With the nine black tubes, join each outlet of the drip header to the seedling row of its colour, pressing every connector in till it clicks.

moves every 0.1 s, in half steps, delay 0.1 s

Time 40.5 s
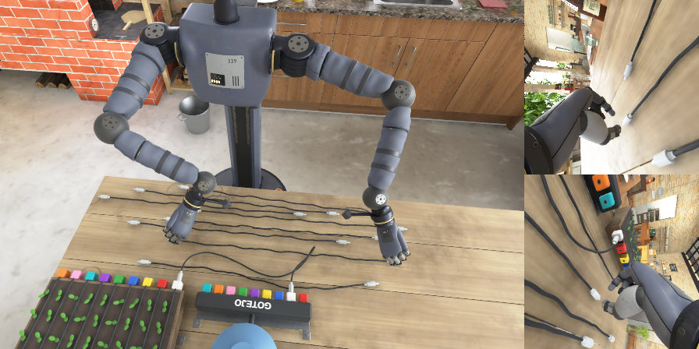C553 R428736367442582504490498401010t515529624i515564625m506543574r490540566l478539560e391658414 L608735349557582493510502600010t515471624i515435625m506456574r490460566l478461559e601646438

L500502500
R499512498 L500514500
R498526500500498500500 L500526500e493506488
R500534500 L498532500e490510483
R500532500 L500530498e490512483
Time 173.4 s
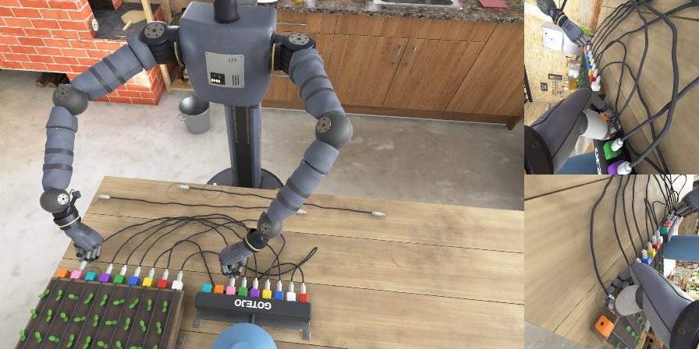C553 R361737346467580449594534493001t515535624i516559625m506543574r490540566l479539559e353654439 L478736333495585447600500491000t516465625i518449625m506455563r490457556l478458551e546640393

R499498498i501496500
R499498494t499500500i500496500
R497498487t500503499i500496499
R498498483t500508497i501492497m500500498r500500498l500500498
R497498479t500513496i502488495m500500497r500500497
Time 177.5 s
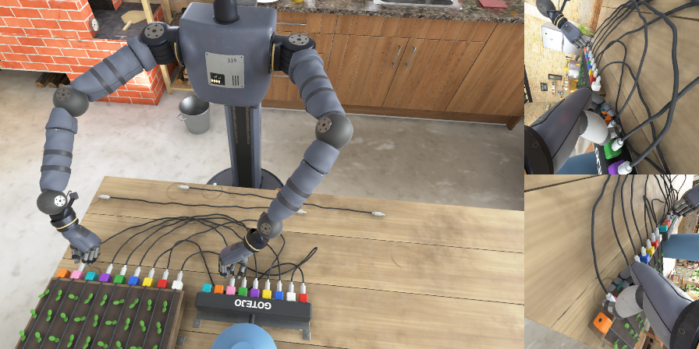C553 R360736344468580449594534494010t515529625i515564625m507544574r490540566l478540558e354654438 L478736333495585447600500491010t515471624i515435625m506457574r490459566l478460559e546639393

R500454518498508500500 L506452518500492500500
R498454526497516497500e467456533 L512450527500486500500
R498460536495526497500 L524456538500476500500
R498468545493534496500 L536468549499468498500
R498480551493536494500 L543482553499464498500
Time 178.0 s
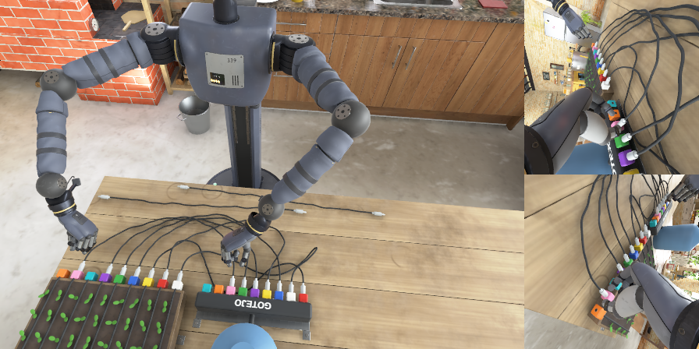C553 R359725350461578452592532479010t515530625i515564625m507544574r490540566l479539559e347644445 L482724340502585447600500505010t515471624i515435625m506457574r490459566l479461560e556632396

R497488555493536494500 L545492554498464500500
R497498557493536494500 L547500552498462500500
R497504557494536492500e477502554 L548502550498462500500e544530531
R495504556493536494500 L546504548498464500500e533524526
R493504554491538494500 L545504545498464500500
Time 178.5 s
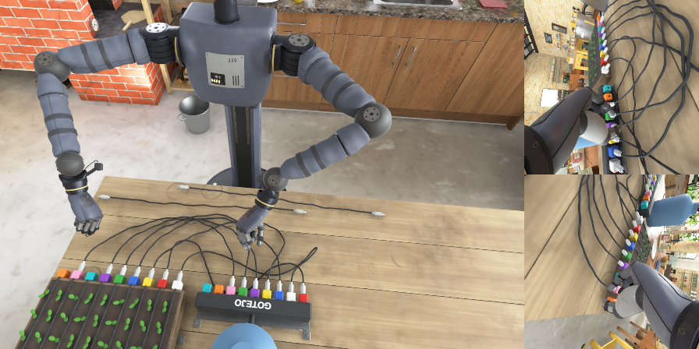C553 R358723367450578462580525445010t515530625i515564625m507544574r490540566l479539559e338639461 L497723355522584450591500541010t515471624i515435625m506457574r490459566l479461560e576643407

R494502552491538496500 L547504544500462498500
R493502554491538496500 L548504542500462498500
R493502554491536496500 L547504538499464498500
R492502553493536494500 L547504538499464498500
R492502553493536494500 L547502538498464500500
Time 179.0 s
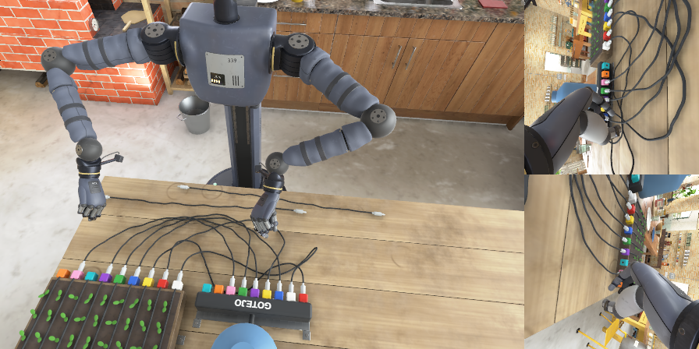C553 R357724381443577472560517422010t515530625i515564625m507544574r490540566l479539559e335643473 L509724366537583458575500567010t515471624i515435625m506457574r490459566l479461560e581648412

R493504554493536496500 L546502540498462500500
R495504554491536496500 L547504544499462498500e508514510
R494502552491536494500 L548506550500464498500e506510510
R493504554493536494500 L547504560500464498500e509512512
R493506554493536494500 L548506567499464498500e509520514
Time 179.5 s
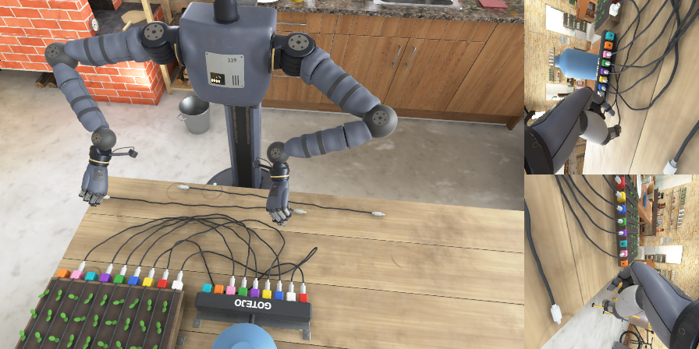C553 R355724395440579486532508406010t515530625i515564625m507544574r490540566l479539559e334644481 L522724378549583472548501588010t515471624i515435625m506457574r490459566l479461560e584652416

R494510552493536496500 L544512568499466498500e509524514
R494516550493536496500 L539520563500470500500e503524513
R496530542493536494500 L531530550500472500500
R497540532493534494500 L522538538500476498500
R496542518497524497500 L511540523500484498500
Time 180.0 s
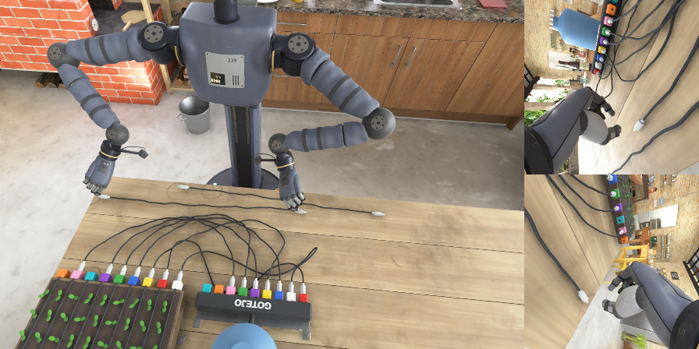C553 R353729409442581500500500400010t515530625i515564625m507544574r490540566l479539559e334645484 L533730395555582487521502598010t515471624i515435625m506457574r490459566l479461560e586658420

R499536506498512500500 L504534511
R500522502 L499520504500498500500
L500508502
hold
hold
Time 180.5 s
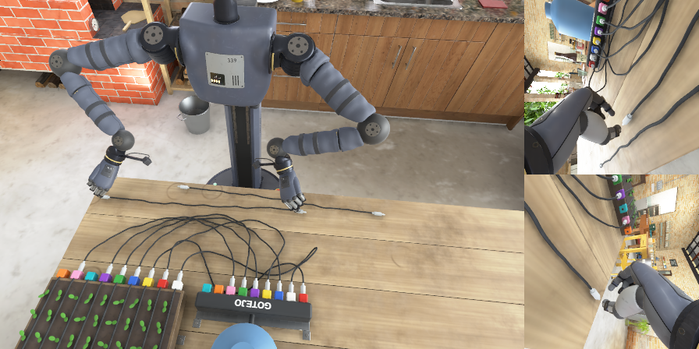C553 R353736411443582503491498400010t515530625i515564625m507544574r490540566l479539559e335649480 L533736397556582490516502599010t515471624i515435625m506457574r490459566l479461560e584663420

R500514498 L500512498
R500528498500502500500 L500526498500500498500
R500534500 L500532500
R500530500e505510481 L500532500499500498500
R500526500 L500526500
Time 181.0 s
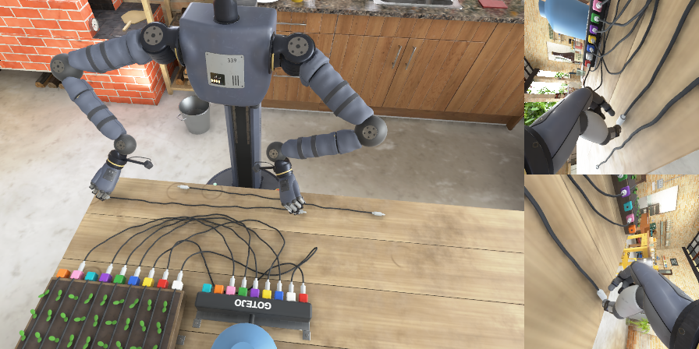C553 R353741411443582504490498400010t515530625i515564625m507544574r490540566l479539559e336652478 L533741397557582490516501599010t515471624i515435625m506457574r490459566l479461560e583665420

R500518498 L500520500
R500512500 L500510500
R500504500
Lt501499500
Rt502499500 Lt502495499i501505499m500500499r500500499l500500499
Rt502504500i500496500 Lt502490498i501510498m500500497r500500497l500500497
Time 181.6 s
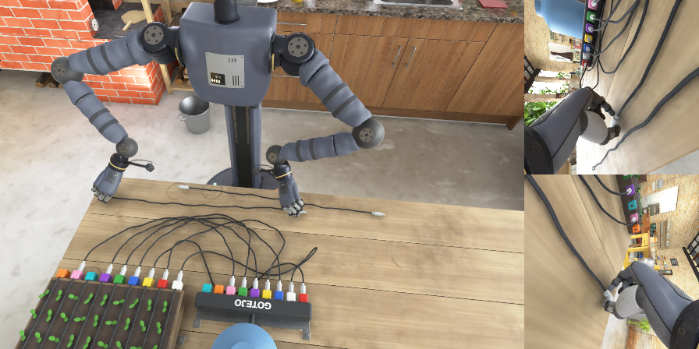C553 R353744410443582504490498400009t514530624i515564625m507544574r490540566l479539559e337653475 L533744397557581489516502599009t514470624i515435625m506457574r490459566l479461560e581667419

Rt501505500 Lt502489497i501510497
Ri501495500 L500502500i501507498m500500497r500500497l501500497
Rt502506500i501494500 Lt501495499i500504499m500500497r500500497l501499497
Rt501505500i501494500 Lt501496499m500500497
Rt501501500i501493500 Lm500500497r499500497l500500498
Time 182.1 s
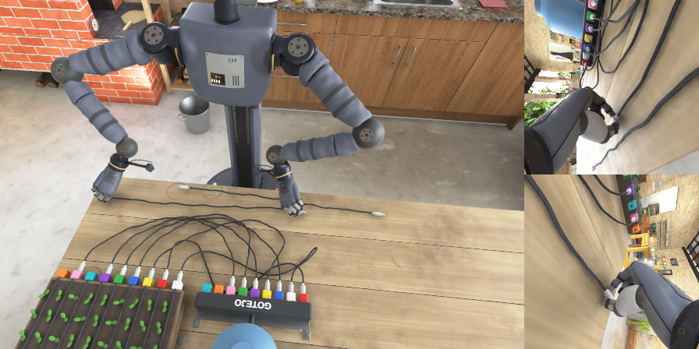C553 R353744410443582504491498400003t514535625i515561626m507544574r490540566l479539559e336653475 L534744397557581489516502599001t514465623i516440624m506457569r491460561l479460555e581668419

Rt501504498i501494498 Li501505499m500500497r499500497l500500498
Rt502509497i502490496m500500497r500500498l500500498
R500504502502500500500t502510497r500500497 Lt502495499m500500497r500499498l500499498
Rt501510497i502489496m500500497r500500497l501500497
Rm500500497r500500497
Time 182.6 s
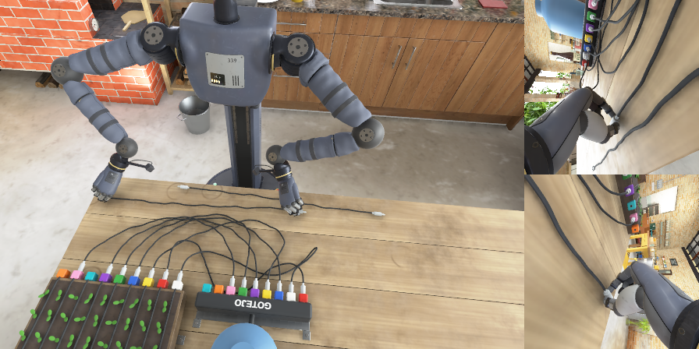C553 R353744410442582504490498400001t515536624i516560626m507544572r490540564l479539558e337653475 L533744397558581489516502599002t515465623i516441624m507456566r490460558l479460553e581668419

Rm500500497r500500497l501501498 Lt501494499m500499498r500499499l500499499
Rm500500497r500500497l500500498
hold
R501500502m500500497r500501497l500500498 L500500500t501494498i501506498r500499499e499494496
R501498502 L498496500
R502492500 L496492499t501495499i500505499
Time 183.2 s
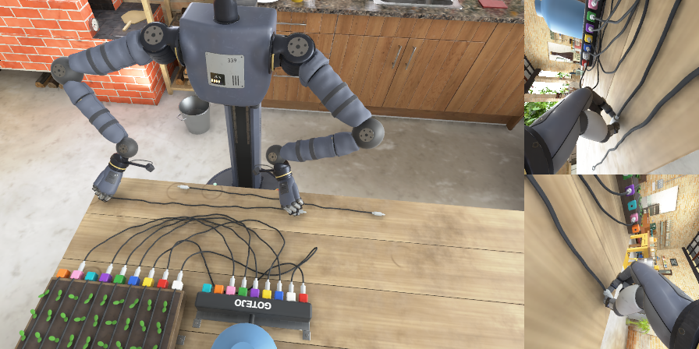C553 R353744410442582504491498400001t514536624i516559626m507544566r490540559l479540554e337653475 L533744397557581489516502599002t515465624i516440625m507455563r490458556l478458551e581667419

R504484499t501506498i501492498m500501497r500501499l500501499 L496486501t501498500i500502500m500500501r500500501l500500501
R510472494t501505499i501494499m500500499r499502500 L493474496m500500503r500500502l501501502
R512464493500498500500m500500501r499501501l500501501 L488464491m500500504r500501503
R512462491504488499500m500499503 L482458488500512500500t501497499i501504499l501501502
R511464488508476500500r500500502l501500502 L478456487502524500500
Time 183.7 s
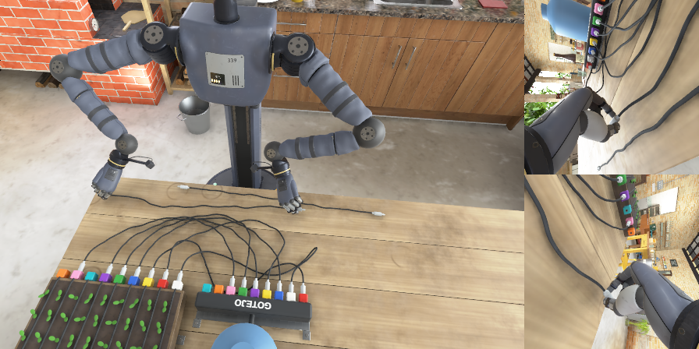C553 R355738409442582504492499400002t514535625i516559626m507544565r490542559l478541553e336651476 L531738396557581489517502599003t515465624i516440625m507456566r490458559l479459553e581665418

R511468486511468498500 L475456484502532500500e515460495
R513470487511464498500 L470460481501536502500m500501501r500500501l500500501e514458495
R512472482510464500500 L463468475500538502500
R513476478512464501500 L458478470500538500500
R513480472512464501500 L454488469502536500500
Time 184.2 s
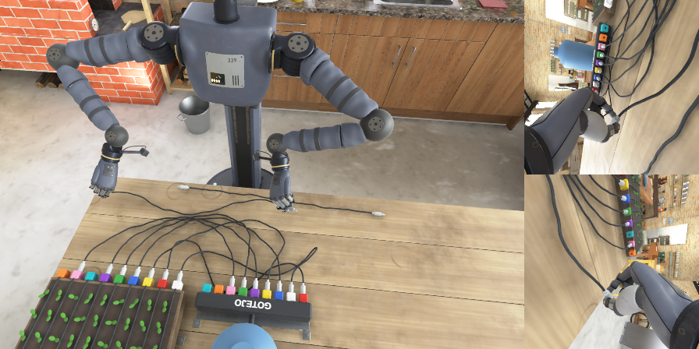C553 R359730405443582494522509403002t514535625i516559626m507544567r490542560l479541555e334645482 L523728390551582472546501589002t515465624i516440625m507456567r490459560l479460554e584656417

R512484468510464500500 L452494466502536500500
R510490465510464502500 L452498466501538502500t501495499i500504499
R511494463508464502500 L451500466501538502500t501494499i500505499r500500499e493478486
R513498462508462502500t501508498i501492498r500500499 L449502465502536500500m500499499l500500499
R511500462508462502500i501491497m500500499l500500499 L447500463502536500500t501493498i501507498m500499498r499499498l500499498
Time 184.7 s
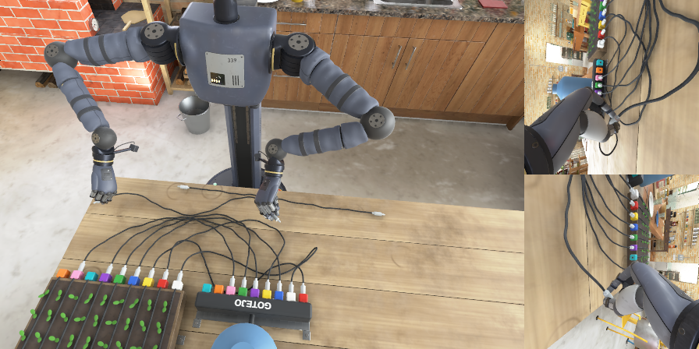C553 R362727396445582483553518417002t514535625i516559626m507544567r490542560l479541555e334643481 L509726380539582458573500568002t515465624i516440625m507456567r490459560l479460555e582652414

R510500459505462503500t501509497r500500498l500500498 L448500461501536502500i501508497m500500497r499499498
R512500458505462503500t501510497i501490496m500501498r500501497 L446500461501538502500m500500497r500499498l500499498
R512500458505462503500m500501498l500501498 L444500460500538502500t501491498m500499498r500499498e473480475
R513500454503462503500m500501497r500501498e509488455 L440500457500536502500i501507498m500499498
R511502451503462503500l500501499 L437500454502536500500
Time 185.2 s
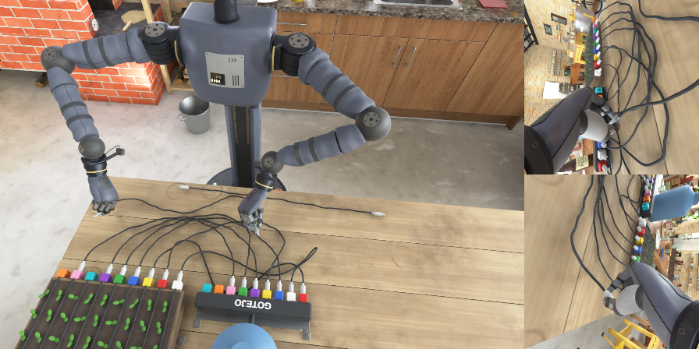C553 R365727384452582469577524441002t514535625i516559626m507545565r490543557l478541552e335642473 L493727369522583448592500539002t514465624i516441625m507455564r490457557l478458552e576647408

R512500449501462502500t501508498i501492498 L433500451502536500500
R513502445501462502500t501506499i501495499m500499501l501499500 L430500449501538502500
R514502442500462502500m500499502r500499502l501499501 L426500446501536502500
R516502434500462502500m500499503l501499502 L425502443502534500500
R517506428500464500500m499500503r500499503l500499502 L427506444502530500500
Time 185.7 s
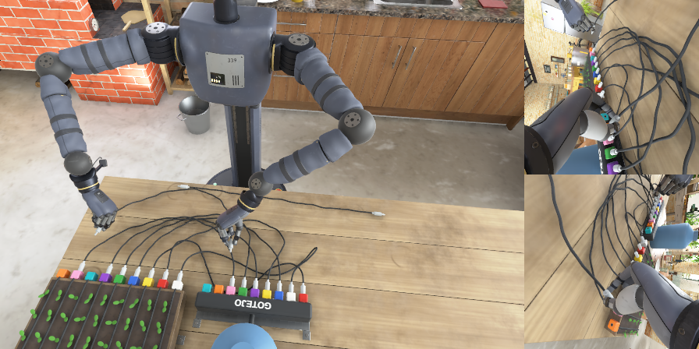C553 R369727368463581455592526471002t515535625i516560626m507544565r490542558l479541552e339639459 L474727355504584445600500507002t514464624i516440625m507455563r490457557l478458552e562641399

R515516428500468500500 L441516443501522502500
R510526430500474500500 L457526445500516502500
R505534442500484500500 L478534452
R501534453 L491534459t501495498i501506498m500500501
R498524463498498500500 L498524463500500500500i501505499m500501502r500500501
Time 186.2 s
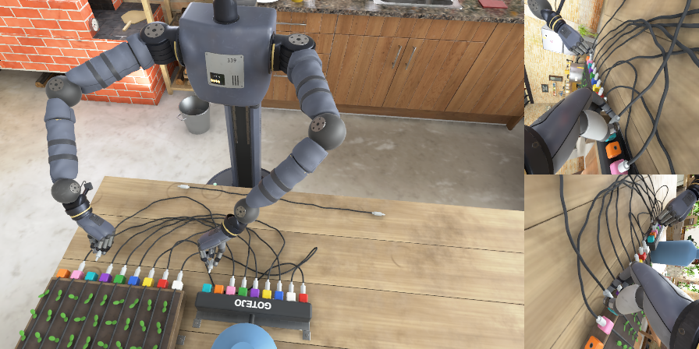C553 R372733350474582449596526492002t515535625i516560626m506544567r490542560l478540554e348650444 L462733341495584446600500491002t514464624i516440625m507455563r490457557l478458552e542639392

R497512469e524514475 L499512469t501496499i501504499m500501503r500501502l501501501
R496506481 L498502481m499501503l501501502
Lm499500503r500501502l501501502
Lt500496499
hold
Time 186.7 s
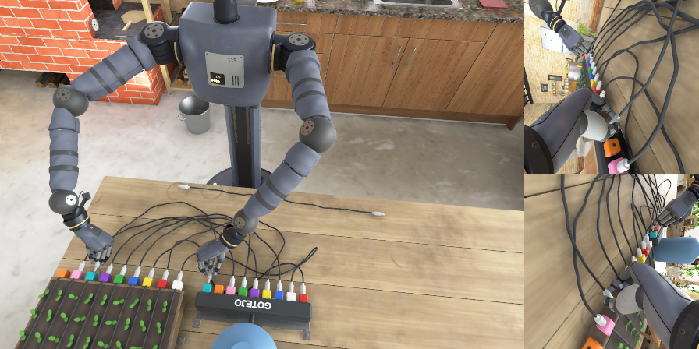C553 R371736344474581448596526493002t515535625i516560626m506544567r490542560l478540554e354654438 L461736336495584446600500491002t515465624i516440625m506456567r490458559l479460554e536641391

L500500500
hold
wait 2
R500498502
hold
hold
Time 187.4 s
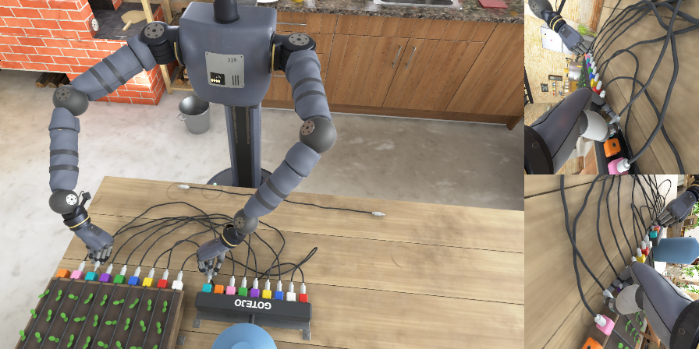C553 R371736344474581448596526492002t515535625i516560626m506544567r490542560l478540554e353654438 L461736336495584446600500491002t515465624i516440625m506456567r490458560l479460554e536642391

hold
R501498496502502500500 L500500500504500501500
R500498492504504501500 L500498500506498499500
R500498492504502499500 L500498500506498499500
R499500494 L502500500506498499500
R499500494 L500500498
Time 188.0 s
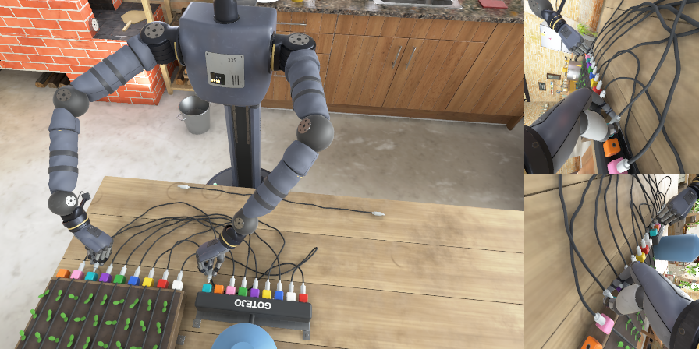C553 R371736343474582450596526492002t515535625i516560626m506544567r490542560l478540554e355654437 L461736336496586449600500492002t515465624i516440625m506456567r490458560l479460554e534640391

R501500494 L499498496
R501500494t500505498m500500501r500500501l501500501
L500500498
hold
hold
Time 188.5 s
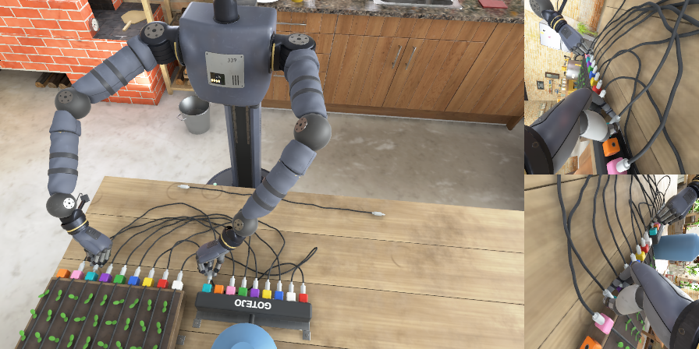C553 R371736342474583450596526492002t515535625i516560626m506544568r490542560l479540555e356654436 L461736335496586450600500492002t515465624i516440625m506456567r490458560l479460554e532639391

L500500498504498499500
L500498498506498499500
L499498496
L501500496
L499500494
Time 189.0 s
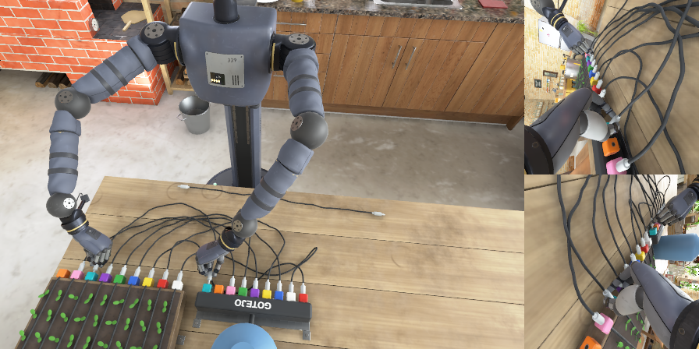C553 R371736342474583450596525492002t515535624i516560626m506544568r490542561l479540555e356654436 L461736335497588452600500493002t515465624i516440625m506456567r490458560l479460554e530637391

L499498494
L499500496
hold
hold
R500500500
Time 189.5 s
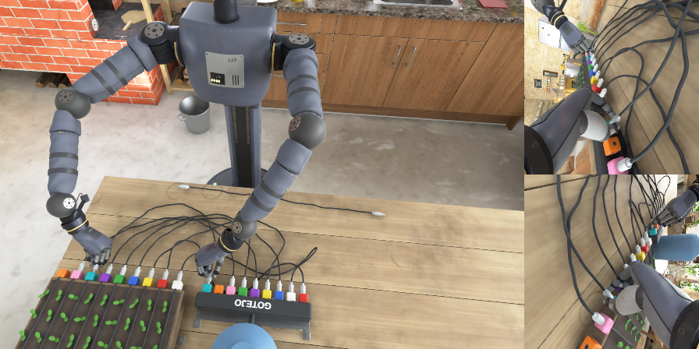C553 R371736342474583450596525492002t515535624i516560626m506544568r490542561l479540555e356654436 L461736334497588452600500493002t515465624i516440625m506456567r490458560l479460554e529637391

Rt500507498i501492497 Lt501494498i501506498m500500501r500500501l500500501
Rt500511497i502488496m500500499r500500499l500500499 L500498498t501490497i501510497m500500499r500500499l500499500
R500498498t500513496i502486495m500500497r500500497l500501498 Lt501488496i501512496m500500498r500499498l500499499
Rt501514496 L500498498m500500497l500499498
Rm500500497r500501497l500501498 L501500496m500500497r500499498l500499498
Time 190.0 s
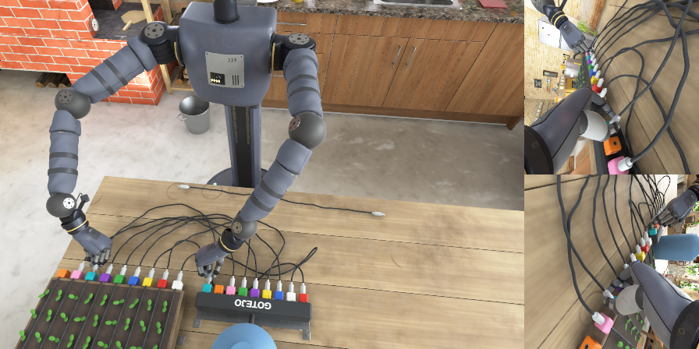C553 R371736342474583450596526492001t514535624i516559626m506544567r490542560l479540554e356654436 L461735334497588452600500493001t515464624i516441625m506456567r490458559l478459554e529637391

R501500496m500501498l500501498 L501500494m500499498r500499498
R500500492 L500500492t501486495i502514495m500499498l500500499
R500500490t501515495i502485495m500500499r499501499 L501500488t501483494i503517494
R499500485t501517494i503483494 L502500484t501481492i503519492
R498502483t501520492i504480492 L503502480t501478491i504522491
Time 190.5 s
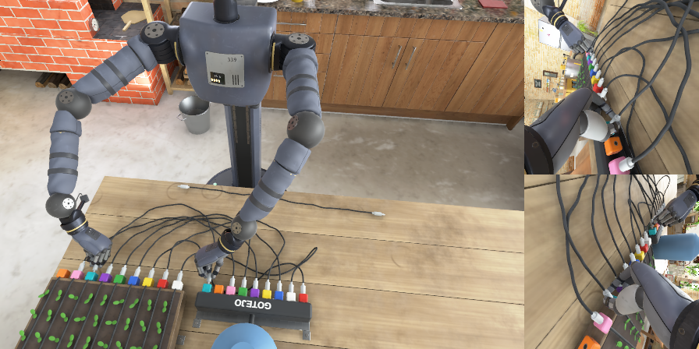C553 R371735341474583450596525492002t515536625i516559626m506545564r490543557l478542551e357655435 L461735333497588453600500493001t516464624i516441625m506455563r490457556l478458551e528637391

R498502481t501523491i504478491m500500499 L503502478t501476490i504524490e496506501
Rt501525490i503475489 L504502482t501475489i505525489e498506500
Rt501526488i502473487 Le500502500
hold
hold
